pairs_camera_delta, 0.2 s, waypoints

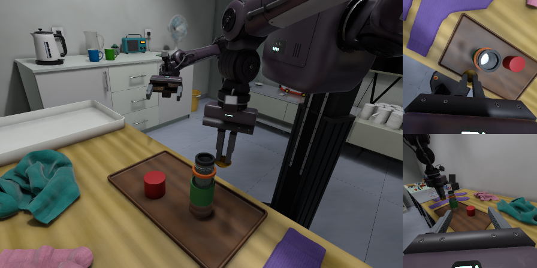R -123 -123 728, 2 58 -81, -100 -5 -6, 85. L 53 52 528, -11 93 35, -95 -20 23, 11. Base. Camera 427, 7 -89 -46

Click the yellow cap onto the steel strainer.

R: position x=+0 y=+0 z=+0 | L: position x=-4 y=-37 z=-26 rotation rx=+0.2 ry=-2.2 rz=-1.8 grip=-11 | base forward=+0 left=+0 turn_left=+0.0
